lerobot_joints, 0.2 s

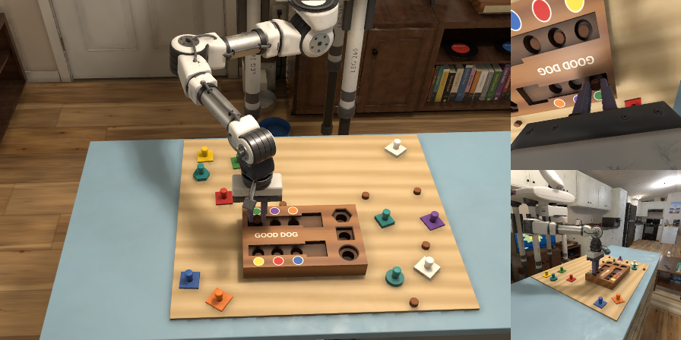R joints 70 96 -91 102 95 -88 32, 723 -163 75, 0 0 -100, 0 -100 0, 18. Torso joints 611. Base. Camera 1590 -194 1093, -71 2 -71, 3 100 0
{"j1.pos": 69.6, "j2.pos": 95.9, "j3.pos": -91.0, "j4.pos": 101.6, "j5.pos": 95.5, "j6.pos": -87.6, "j7.pos": 31.8, "grip.pos": 16, "t1.pos": 611.4, "forward.pos": 0.0, "left.pos": 0.0, "turn_left.pos": 0.0}

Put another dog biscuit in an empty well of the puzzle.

{"j1.pos": 69.6, "j2.pos": 94.7, "j3.pos": -92.0, "j4.pos": 101.8, "j5.pos": 94.1, "j6.pos": -86.8, "j7.pos": 32.0, "grip.pos": 13, "t1.pos": 611.4, "forward.pos": 0.0, "left.pos": -0.1, "turn_left.pos": 0.0}
